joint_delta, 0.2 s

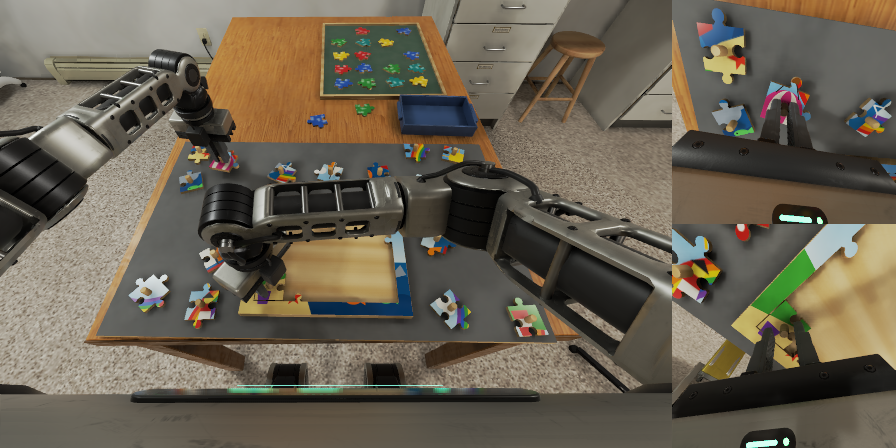R joints 59 -7 -91 89 -121 92 -143, 286 121 46, 0 0 -100, 86 -51 0, 26. L joints 63 25 -58 47 58 -82 9, 598 273 55, 8 0 -100, -12 -99 0, 10. Torso joints 375. Base. Head 0 57. Camera 110 0 514, 54 0 -84, 0 -100 0

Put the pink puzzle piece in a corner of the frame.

R511514513533512519526500 L499514496575510469453490 B500500500
